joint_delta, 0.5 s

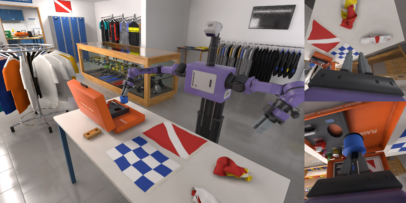R joints 137 106 47 106 -81 -78 27, 485 -540 213, 50 -1 -86, 1 100 -1, 21. L joints 155 85 40 86 -30 -107 -17, 490 488 357, 28 -38 -88, 80 60 0, 20. Torso joints 825. Base. Camera 1297 604 776, -65 -64 -41, -71 71 2

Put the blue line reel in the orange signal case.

R519523434383435643430492 L500500500499500500500500 B500500500
